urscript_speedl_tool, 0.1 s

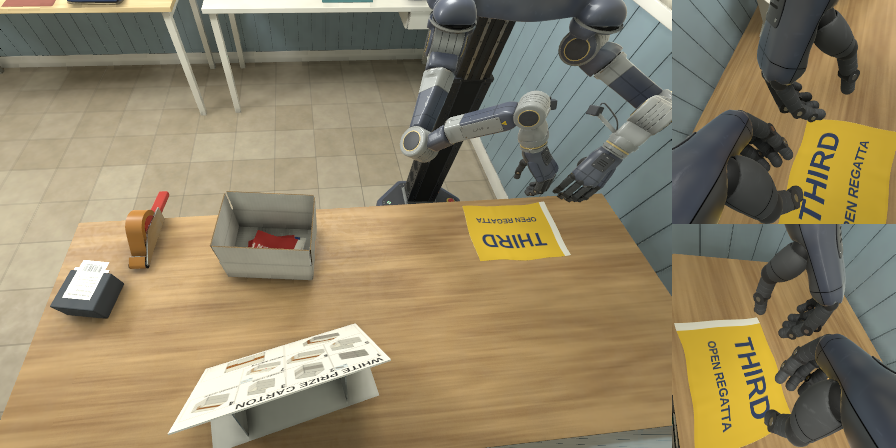R 564 691 605, -2 98 18, 76 13 -64, 30, tips 15 24 125, 21 69 125, 4 69 125, -13 69 122, -27 71 110. L 664 690 585, 0 98 18, 68 -13 72, 29, tips 15 -24 124, 21 -69 125, 4 -69 125, -13 -69 122, -28 -71 109. Base. Camera 1745, 3 84 54, 100 -3 0

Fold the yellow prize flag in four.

speedl(in_tool([0.066, -0.002, 0.111, -0.08, -0.19, -0.62]), a=5) # right
rq_move(171) # right
set_thumb([0.000, 0.000, 0.000]) # right
set_index([0.000, 0.000, 0.000]) # right
set_middle([0.000, 0.000, 0.000]) # right
set_ring([0.000, 0.000, 0.000]) # right
set_little([0.000, 0.000, 0.000]) # right
speedl(in_tool([-0.106, -0.021, 0.093, 0.09, -0.12, 0.56]), a=5) # left
rq_move(172) # left
set_thumb([0.000, 0.000, 0.000]) # left
set_index([0.000, 0.000, 0.000]) # left
set_middle([0.000, 0.000, 0.000]) # left
set_ring([0.000, 0.000, 0.000]) # left
set_little([0.000, 0.000, 0.000]) # left
set_base([0.000, 0.000, 0.00])
